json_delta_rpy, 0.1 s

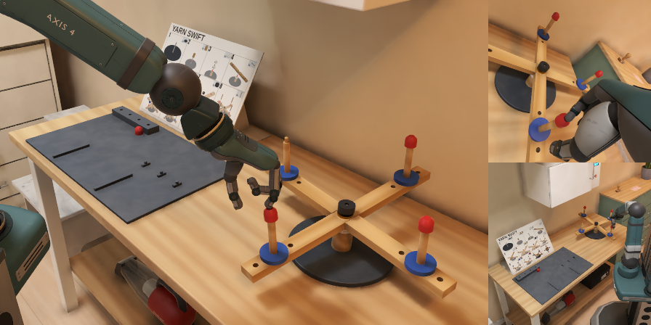R 123 -483 192, 0 -3 -100, 10 -99 3, 22, tips 15 19 125, 15 70 124, 7 43 74. Base. Camera -559 -531 655, 87 9 -49, 11 -99 1

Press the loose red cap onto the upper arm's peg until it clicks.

{"arm": {"position": {"x": -0.2, "y": -0.1, "z": -0.9}, "grip": 0.27}}
